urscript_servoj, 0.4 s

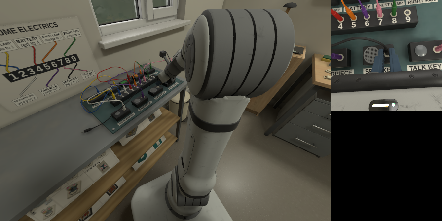R joints 24 2 117 46 42 -78, 549 -98 865, 58 26 -77, 41 -91 0, 10. Torso joints 212. Base. Camera -3 116 1245, 63 -29 -71, -42 -91 0
servoj([0.4123, 0.0282, 2.0445, 0.7974, 0.7291, -1.3596])
rq_move(231)
set_torso([0.212])
set_base([0.000, 0.000, 0.0000])

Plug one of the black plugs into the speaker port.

servoj([0.4116, 0.0323, 2.0475, 0.8000, 0.7246, -1.3638])
rq_move(255)
set_base([0.000, 0.000, 0.0001])
